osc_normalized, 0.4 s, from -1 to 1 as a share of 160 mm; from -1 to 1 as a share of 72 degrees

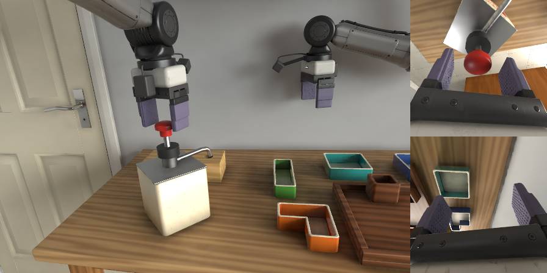R 321 -125 183, 0 0 -100, 83 -56 0, 94. L 356 314 218, 0 0 -100, -94 -33 0, 70. Base. Camera -122 543 361, 78 -53 -33, -58 -81 -8

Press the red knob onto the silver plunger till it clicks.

[0.000, 0.000, 0.000, 0.000, 0.000, 0.000, -1.00, -0.003, -0.003, 0.437, 0.000, 0.000, 0.000, -0.48, 0.000, 0.000, 0.000]
